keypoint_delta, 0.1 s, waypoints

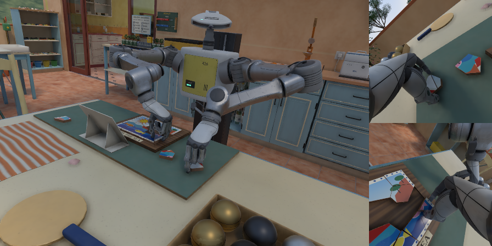R -69 400 834, -10 100 0, 95 9 -31, 15, tips 15 28 135, 17 72 136, 7 47 73, -11 45 65. L 66 417 679, -1 100 -1, 46 2 89, 43, tips 12 -10 134, 16 -92 135, 7 -47 80, -11 -43 71. Base. Camera 444, 3 37 93, 100 -8 0

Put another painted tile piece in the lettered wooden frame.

R499501500515501497488498505t499503499i500497499m500500500r500500500 L499500500499500495503500503t500499500i500504500m500500501r500500501 B500500500
